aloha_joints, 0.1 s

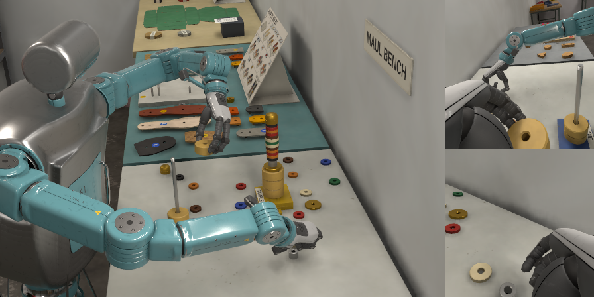R joints 88 16 -79 52 103 -46 3, 675 -15 29, -23 44 -87, 87 49 2, 24, tips 16 20 106, 17 73 107, 6 43 74. L joints 101 72 -73 122 117 -61 15, 421 180 193, -33 -36 -87, -74 67 1, 47, tips 15 -15 124, 21 -77 125, 4 -76 125. Torso joints 192. Base. Camera 844 -1277 902, -23 87 -43, 97 23 -5
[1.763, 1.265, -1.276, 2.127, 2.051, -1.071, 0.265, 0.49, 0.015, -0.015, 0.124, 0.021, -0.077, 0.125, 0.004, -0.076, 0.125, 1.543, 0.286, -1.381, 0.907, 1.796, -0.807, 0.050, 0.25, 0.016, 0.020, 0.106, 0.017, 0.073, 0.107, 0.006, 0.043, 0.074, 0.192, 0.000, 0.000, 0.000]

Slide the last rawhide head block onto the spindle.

[1.828, 1.124, -1.253, 2.147, 1.981, -1.069, 0.472, 0.34, 0.016, -0.031, 0.122, 0.020, -0.065, 0.123, 0.004, -0.071, 0.124, 1.543, 0.287, -1.381, 0.907, 1.796, -0.806, 0.050, 0.25, 0.016, 0.020, 0.106, 0.016, 0.074, 0.107, 0.006, 0.043, 0.074, 0.192, 0.000, 0.000, 0.000]
